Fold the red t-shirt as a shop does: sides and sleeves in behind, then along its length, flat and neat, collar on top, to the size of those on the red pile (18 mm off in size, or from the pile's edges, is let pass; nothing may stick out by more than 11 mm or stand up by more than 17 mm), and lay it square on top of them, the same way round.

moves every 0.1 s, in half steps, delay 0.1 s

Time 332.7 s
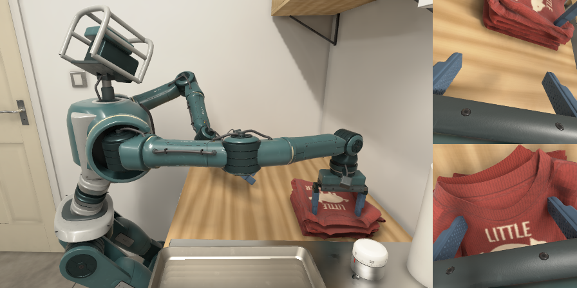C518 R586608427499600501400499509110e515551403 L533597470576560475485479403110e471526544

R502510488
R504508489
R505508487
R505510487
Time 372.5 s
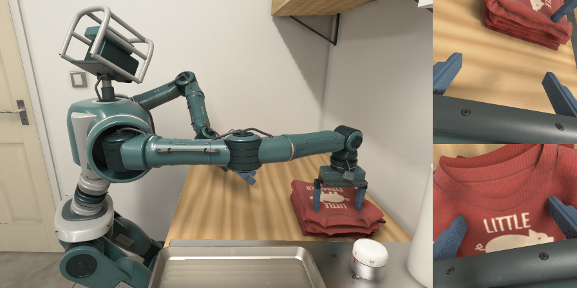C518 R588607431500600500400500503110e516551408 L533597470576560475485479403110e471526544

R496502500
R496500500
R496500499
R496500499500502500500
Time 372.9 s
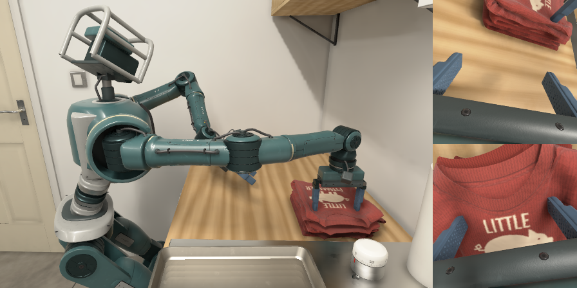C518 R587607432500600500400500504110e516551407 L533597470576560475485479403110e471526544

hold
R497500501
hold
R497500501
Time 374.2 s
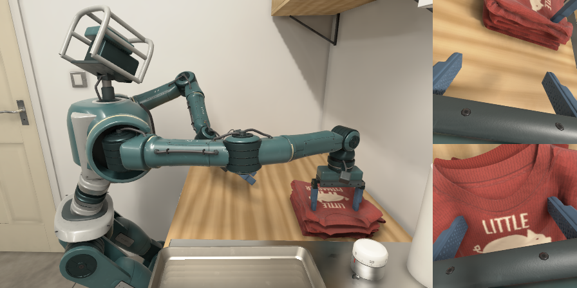C518 R586607432500600500400500505110e516551405 L533597470576560475485479403110e471526544

R498500499
hold
R497500501500502500500
R497502501
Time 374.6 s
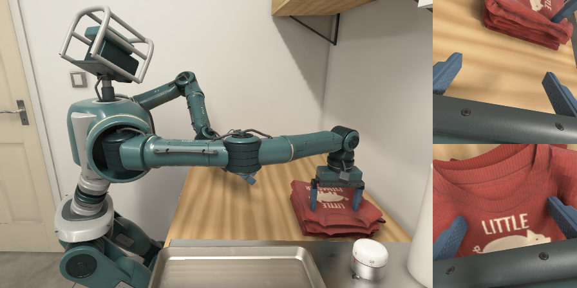C518 R586607432500600500400500505110e516551404 L533597470576560475485479403110e471526544

hold
R498502499
hold
R498500499
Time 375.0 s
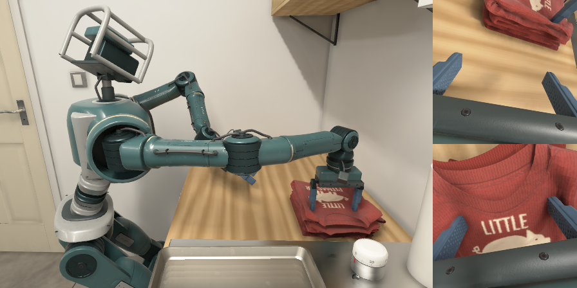C518 R585607432500600500400500506110e515551404 L533597470576560475485479403110e471526544

hold
hold
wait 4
R498502499
hold
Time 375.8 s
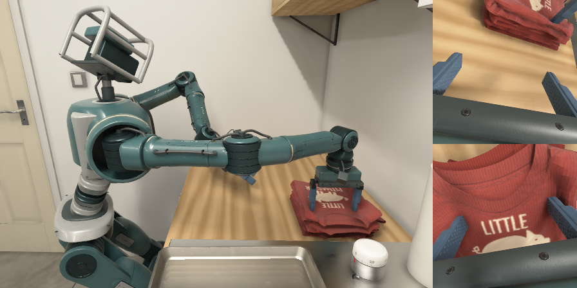C518 R585607432500600500400500506110e515551404 L533597470576560475485479403110e471526544

R497500501
R497500501
hold
hold
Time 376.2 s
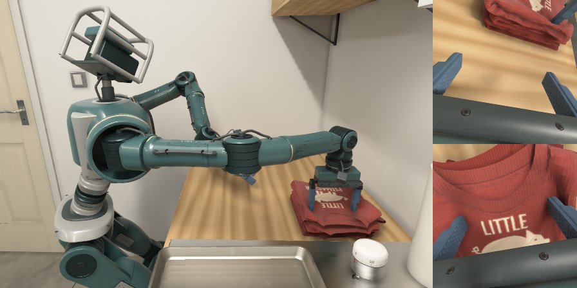C518 R585607432500600500400500506110e515551403 L533597470576560475485479403110e471526544

R498500499
hold
R500496500
R500494500
R499492502
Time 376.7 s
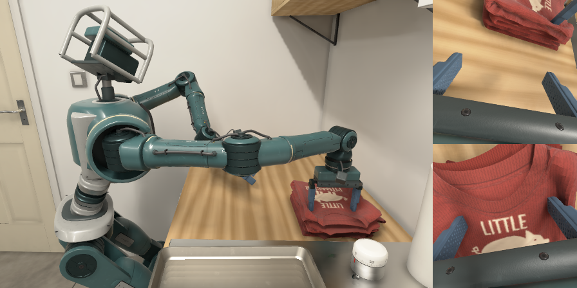C518 R584607432500600500400500506110e515551403 L533597470576560475485479403110e471526544

R500488500
R500486500
R498484499
R497482501
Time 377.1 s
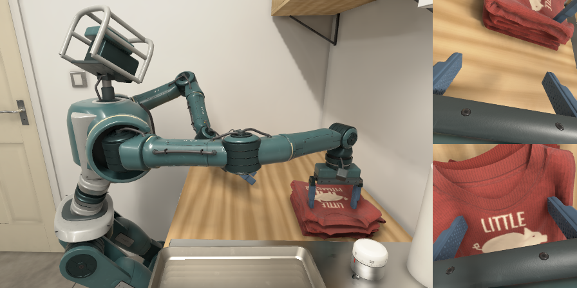C518 R584604432500600500400500506110e515550403 L533597470576560475485479403110e471526544

R496478500
R494474500e496480494
R492472499
R492472499
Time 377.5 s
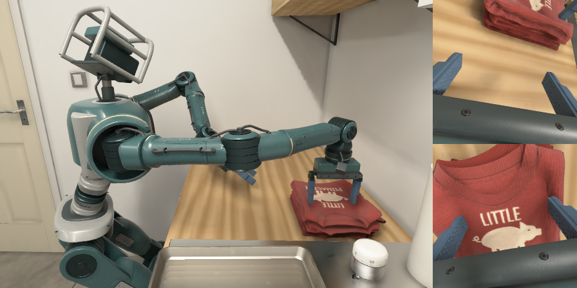C518 R584600432500600500400500506110e514547402 L533597470576560475485479403110e471526544

R489478500
R489484500
R487488500
R485490501
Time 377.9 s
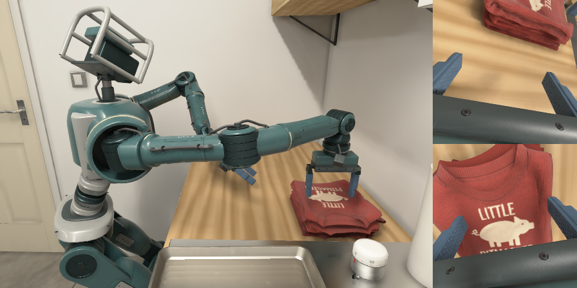C518 R581595432500600500400500506110e513544399 L533597470576560475485479403110e471526544

R483490500
R480490501
R478490500500498500500
R477492500
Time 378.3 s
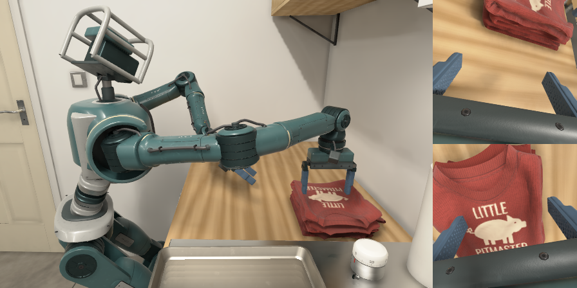C518 R578593432500600500400500506110e512543396 L533597470576560475485479403110e471526544

R476492502
R474494501
R474494501
R474494501
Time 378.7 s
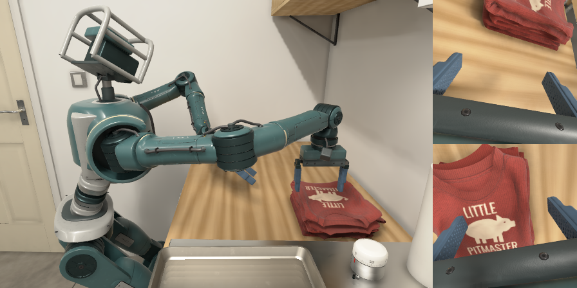C518 R573591432500600500400500505110e510543391 L533597470576560475485479403110e471526544

R471494502
R471496502500498500500
R471496502
R471498502
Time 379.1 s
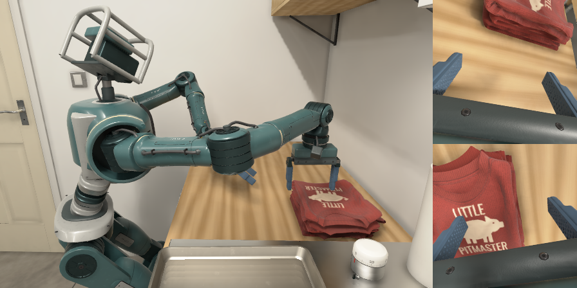C518 R567590433501600500400501505110e508542387 L533597470576560475485479403110e471526544

R471498502
R472498500
R474498501
R474498501
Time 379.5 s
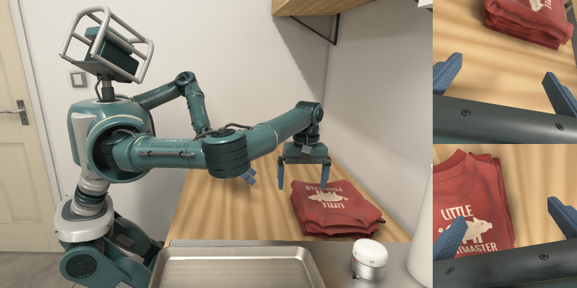C518 R561589433501600500400501505110e505543383 L533597470576560475485479403110e471526544

R476498502
R476500502
R478500502499498502500
R480500501
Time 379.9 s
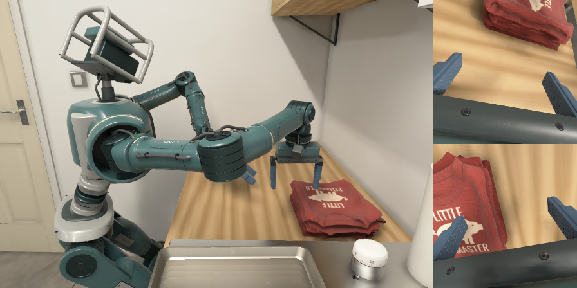C518 R556589434501600500400501505110e503543380 L533597470576560475485479403110e471526544

R489500500
hold
hold
R498502499
R494502498
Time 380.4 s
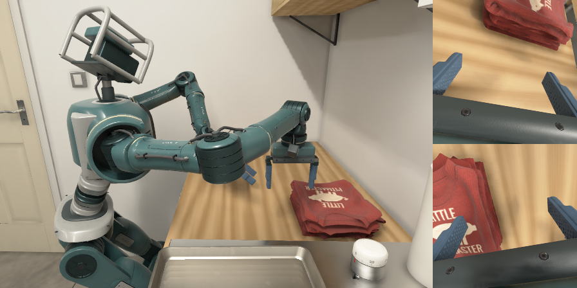C518 R553589434500600500400500504110e503543379 L533597470576560475485479403110e471526544

R491504495
R489504494
R488506493
R486506492
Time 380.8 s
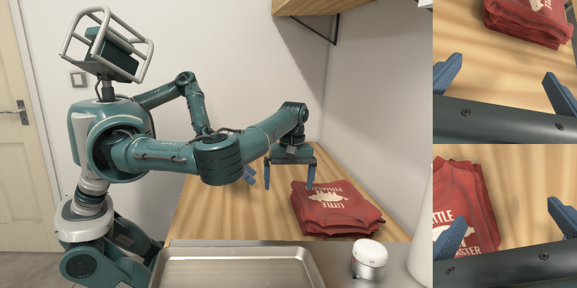C518 R552590433500600500400500504110e502544377 L533597470576560475485479403110e471526544

R486508491
R485510490
R483512489
R483514489
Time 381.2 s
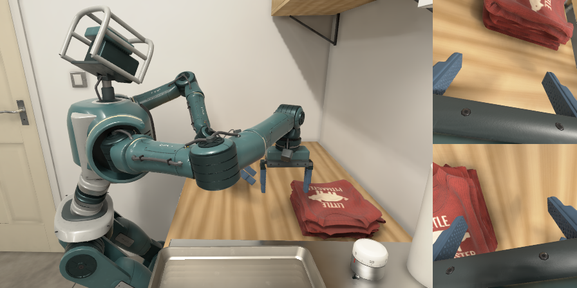C518 R549591431500600500400500504110e500545374 L533597470576560475485479403110e471526544

R485514490
R486516491502500501500
R488516493
R489518494
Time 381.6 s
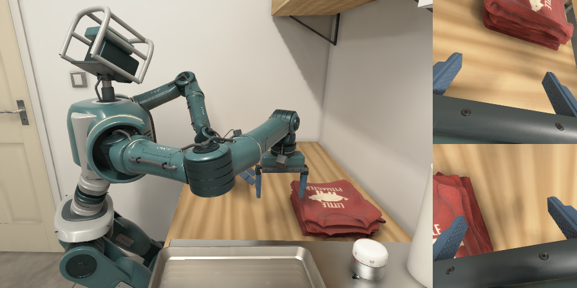C518 R545595429500600500400500504110e497546371 L533597470576560475485479403110e471526544

R489520494
R492522493
R494522493
R495522496
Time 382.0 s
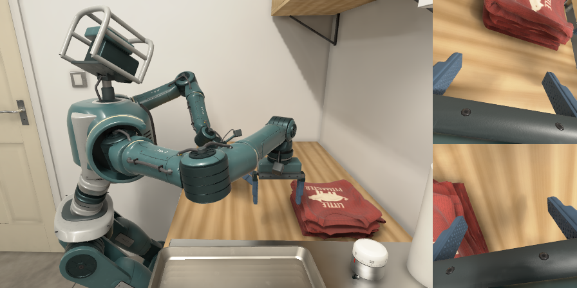C518 R543599428500600500400500504110e495548369 L533597470576560475485479403110e471526544

R497522497
R497524497
R497522497e497500497
R499520497e497498497
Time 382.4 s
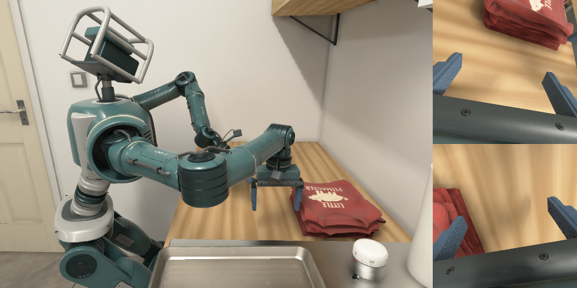C518 R542604427500600500400500503110e495550368 L533597470576560475485479403110e471526544

R502516501
R502516501
R503514499
R503512499
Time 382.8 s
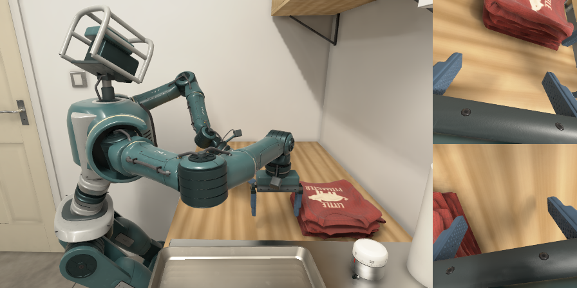C518 R542608427500600500400500504110e495550368 L533597470576560475485479403110e471526544

R503508499
R502506501
hold
hold
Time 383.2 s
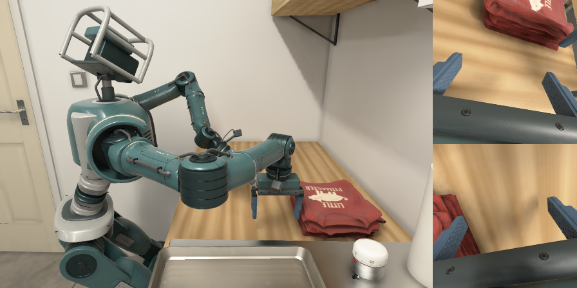C518 R543610427500600500400500503110e495550368 L533597470576560475485479403110e471526544

hold
R501500498
hold
R503500499
R504502501
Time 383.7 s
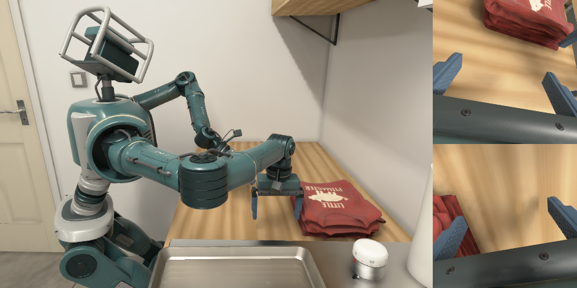C518 R543610426500600500400500503110e495550368 L533597470576560475485479403110e471526544

R506502502
R506502500
R504500500
R504500500
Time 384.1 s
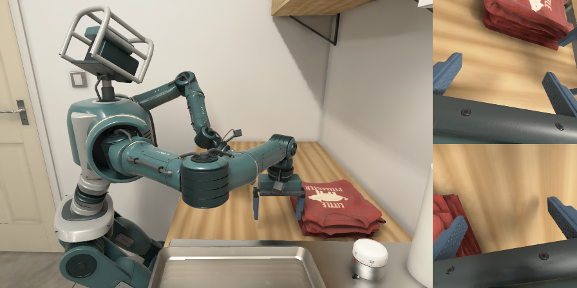C518 R544610426500600500400500504110e495550369 L533597470576560475485479403110e471526544

R506500500
R506500500
R506500500
R506500500
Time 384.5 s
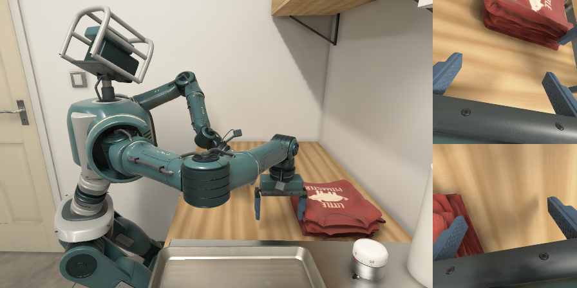C518 R545610426500600500400500503110e496550369 L533597470576560475485479403110e471526544

R506500500
R504500500
R504500500
hold
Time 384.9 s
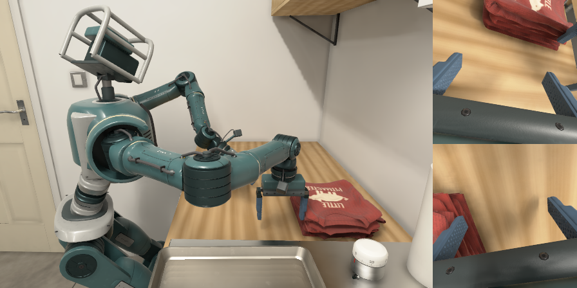C518 R546610426500600500400500503110e496550370 L533597470576560475485479403110e471526544

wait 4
R497498501
R494498500
R491496501
R489496500498500499500
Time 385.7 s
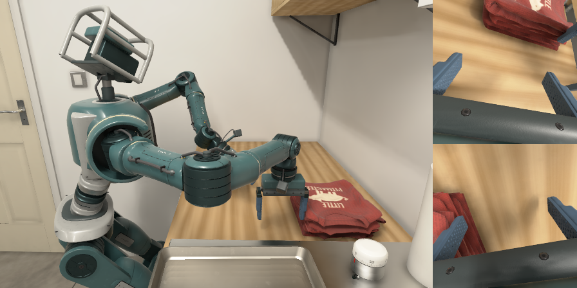C518 R546610426500600500400500503110e496550370 L533597470576560475485479403110e471526544

R489494502
R491494501
R493490502
R495488502
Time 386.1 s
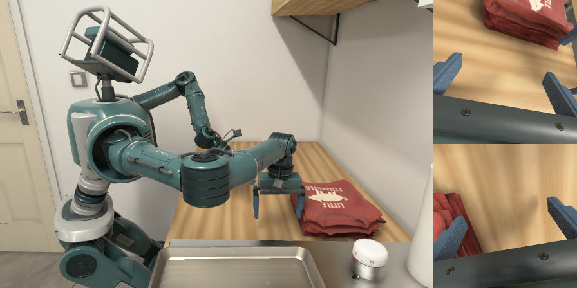C518 R544609427500600500400500504110e495550369 L533597470576560475485479403110e471526544

R497486501
R499482502
R499478502
R499476504
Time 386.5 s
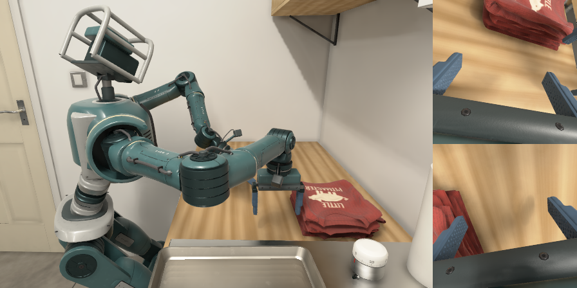C518 R543606427500600500400500503110e495549369 L533597470576560475485479403110e471526544

R500476504
R500474504500498500500
R500476504
R502476505
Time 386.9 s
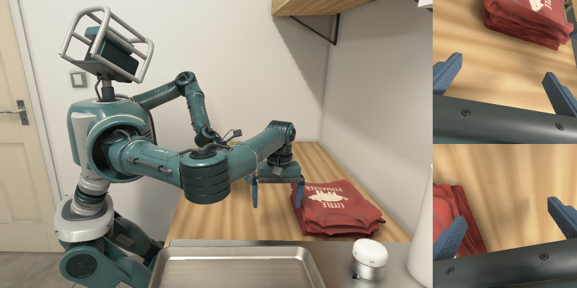C518 R543600428500600500400500503110e496548369 L533597470576560475485479403110e471526544

R506476507
R507474509
R507476509
R510480508
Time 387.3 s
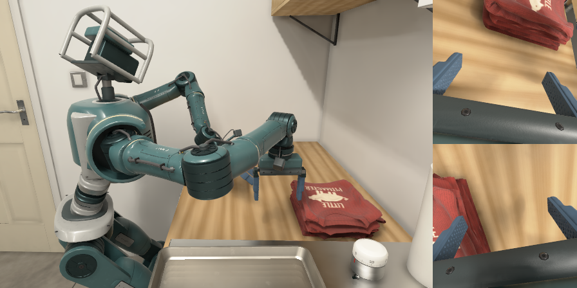C518 R544595429500600500400500503110e497546371 L533597470576560475485479403110e471526544

R512484509
R512486509
R512488509
R514492508e507488511
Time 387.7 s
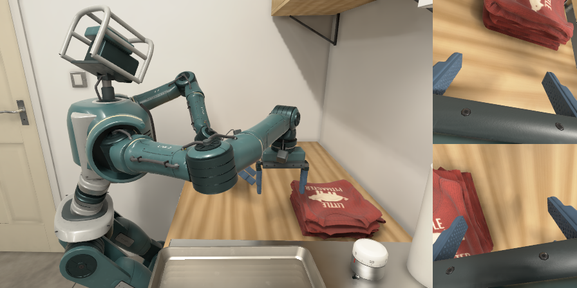C518 R546591431500600500400500503110e499545373 L533597470576560475485479403110e471526544

R515494506
R515494506
R515496506
R515498506
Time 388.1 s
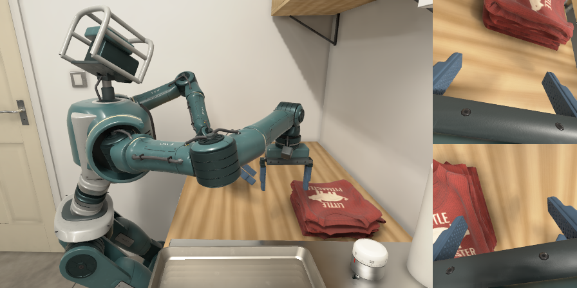C518 R549589432500600500400500503110e500543376 L533597470576560475485479403110e471526544

R513498505
R513498505
R511498504
R509498504
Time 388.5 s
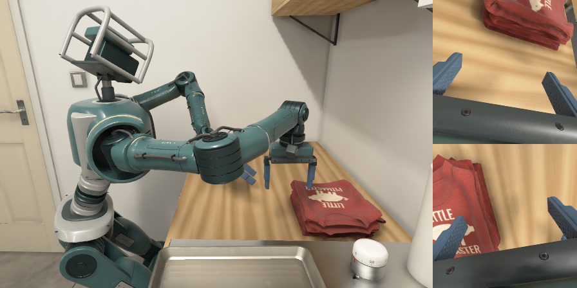C518 R552589433500600500400500503110e502543378 L533597470576560475485479403110e471526544

hold
hold
hold
R500498500500498500500 L499498502
R499496502500494500500 L499496504
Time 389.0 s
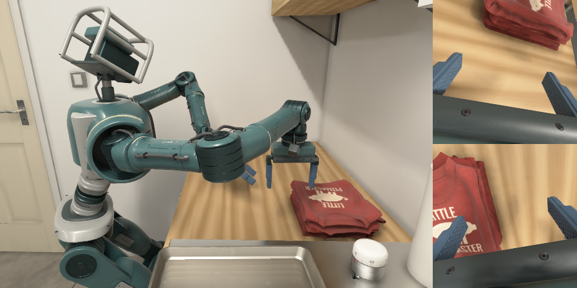C518 R554589434500600500400500503110e503543379 L533597470576560475485479403110e471526544

R497494503500490500500 L499494504
R497492503500488500500 L499494504
R497490501501486498500 L498492506
R497490501501484498500 L497490507
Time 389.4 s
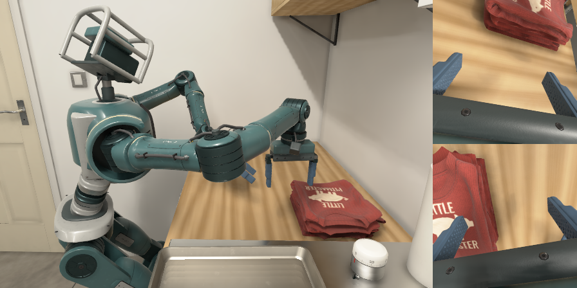C518 R553587434500600500400500495110e503542379 L532596471576560475485479403110e470525545

R497488501500484500500 L496490509
R497488503497482501500 L496490509
R496486505498480499500 L496490509
R494486504500478500500 L496488509
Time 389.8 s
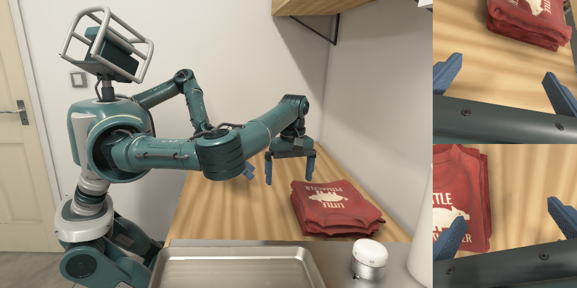C518 R552585435500600499402500482110e503542379 L532594473576560475485479403110e469524547

R495484502500476500500 L496486509
R497484503500476500500 L496486511
R496482505500476500500 L496486511
R494482504500474500500 L496486511
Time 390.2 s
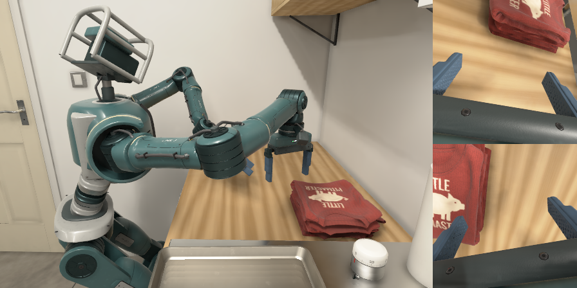C518 R551581436500600500406500466110e503541380 L531591475576560475485479403110e467522549

R494482504500472500500 L496484511e489482507
R494480504500472500500 L495484513
R496480505500472500500 L495484513
R496482505500472500500 L495484513
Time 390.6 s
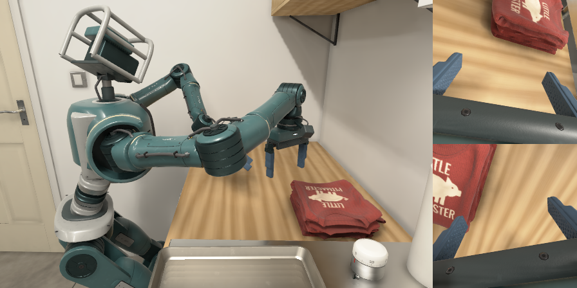C518 R550577437500600500415500447110e503540380 L530588478576560475485479403110e465519552

R494482504500472500500 L495482513
R494480504500472500500 L493484512
R494480504500472500500 L493486512
R494480504498472499500 L495484513
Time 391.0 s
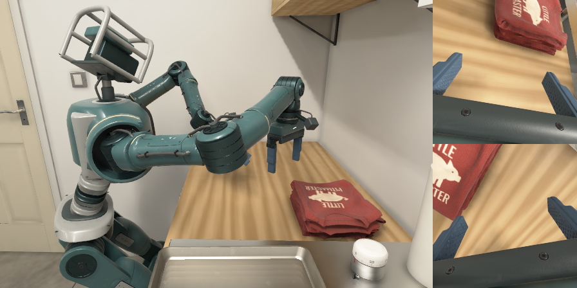C518 R549573438500600500428500430110e503539381 L529584480576560475485479403110e463516555

R494482504498474499500e499486504 L496484511
R496482505500474500500 L496484511
R496482505500474500500 L496486511
R496484505500476500500 L498486512
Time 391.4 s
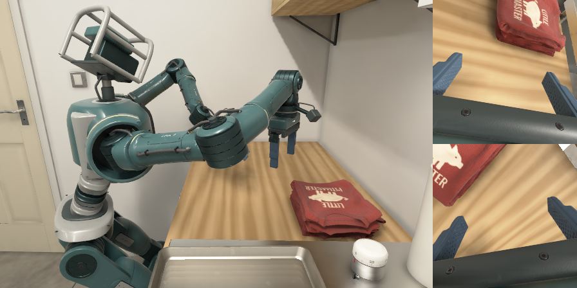C518 R548569439500600500443500418110e503536382 L528581483576560475485479403110e460514557

R495484502500478500500 L498486512
R495484502500478500500 L496488511
R497486503500478500500 L495490509e489486502
R497488503500480500500 L496490509
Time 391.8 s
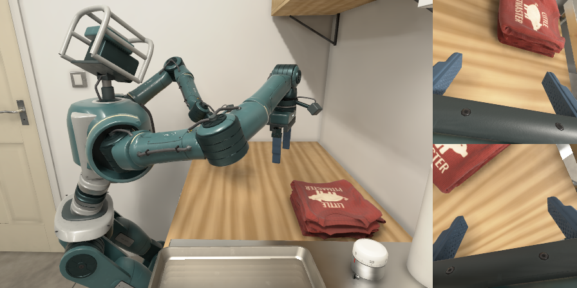C518 R547566440500600500458500409110e504535383 L527578485576560475485479403110e458512559

R497488503500482500500 L497490507
R497488503500484500500 L497492507
R497490503500486500500 L498492506
R497492501500488500500e496488500 L498492506
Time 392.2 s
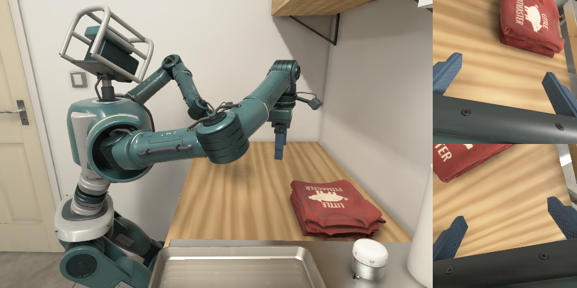C518 R547563440500600500471500404110e504535384 L526576487576560475485479403110e456510560

R497494501500490500500e494484500 L499492504
R499494502500492500500e496486500 L499494504
hold
R500500500
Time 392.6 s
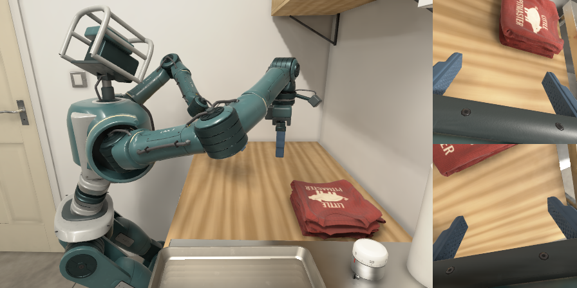C518 R546562441500600500477500403110e503532384 L526575488576560475485479403110e454509561

hold
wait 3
R503502503500502500500
R508502507502504501500
R511502511504508501500
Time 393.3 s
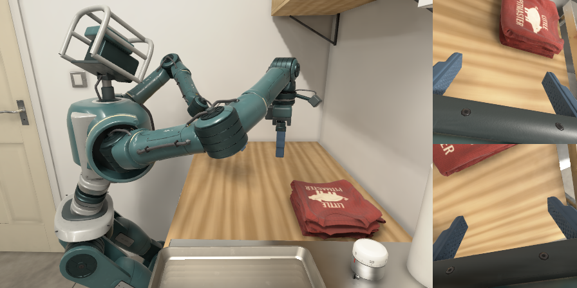C518 R546562441500600500477500403110e503532384 L526575488576560475485479403110e454509561

R513504511504508501500
R513504511504510501500
R515504512503510503500
R516506515503510503500
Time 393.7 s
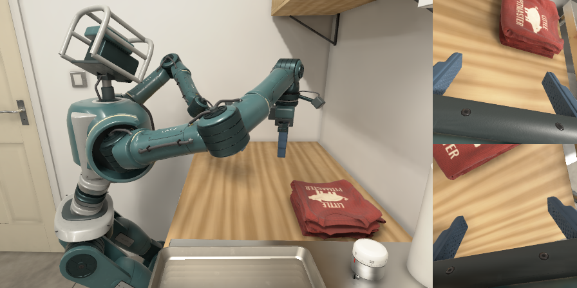C518 R549563443499600503471502404110e504532386 L526575488576560475485479403110e454509561

R518508515503512503500
R520508516504514501500
R520506516506514502500
R521508519506516502500
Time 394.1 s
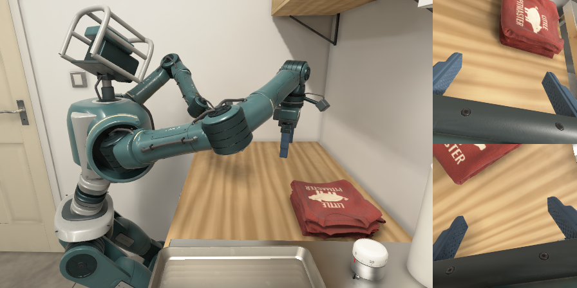C518 R553564446497600505463504407110e506532389 L526575488576560475485479403110e454509561

R523508519505516504500
R523510519505516504500
R522512521507518505500
R524512522507518505500
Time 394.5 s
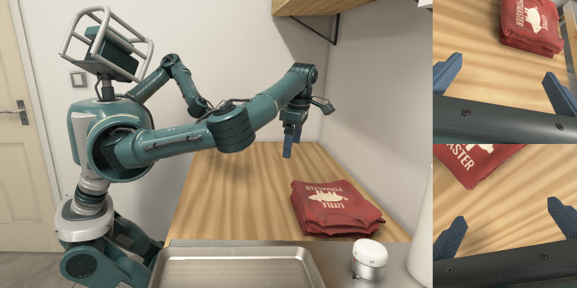C518 R557566450495599510452506413110e509533394 L526575488576560475485479403110e454509561

R524512522507520505500
R524514522506520502500
R526514523507520503500
R526516523507520505500
